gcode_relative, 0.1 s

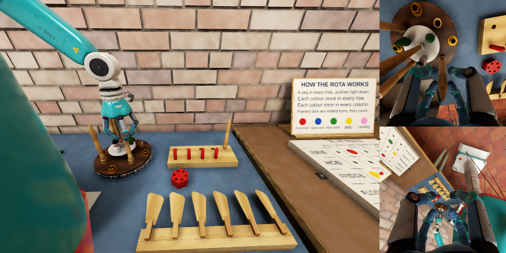R 299 -299 1256, 11 40 -91, -87 48 11, 40, tips 0 -26 123, 27 0 123, 0 27 123, -27 0 123. L 236 495 935, 0 -1 -100, 99 -11 0, 30, tips 0 22 123, 22 0 123, 0 -22 124, -22 0 123. Base. Head 46 28. Camera 139 66 1166, 61 64 -47, 72 -70 0

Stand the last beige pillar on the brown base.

T1 G91 G1 X0.0 Y0.0 Z0.0 A0.0 B0.0 C0.0 S39.8
T2 G91 G1 X0.0 Y0.0 Z0.0 A0.0 B0.0 C0.0 S29.9
